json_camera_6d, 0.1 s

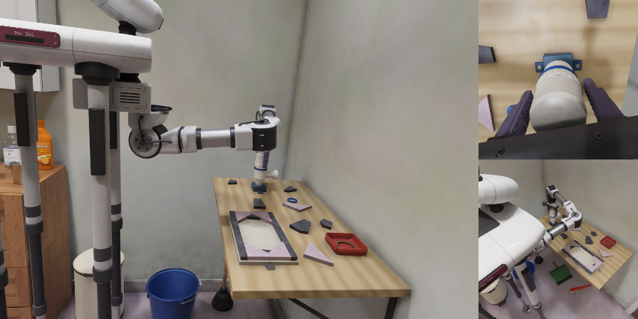R 100 15 1372, -10 97 24, -31 -25 92, 68. Base. Camera 463, 9 -97 -24
{"arm": {"position": [0.100, 0.015, 1.372], "rotation": [-0.947, -0.014, -0.322, -0.308, -0.255, 0.917], "gripper": 0.068}, "base": [0.000, 0.000, 0.000]}

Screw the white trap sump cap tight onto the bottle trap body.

{"arm": {"position": [0.100, 0.015, 1.372], "rotation": [-0.692, 0.108, -0.714, -0.716, -0.230, 0.659], "gripper": 0.068}, "base": [0.000, 0.000, 0.000]}
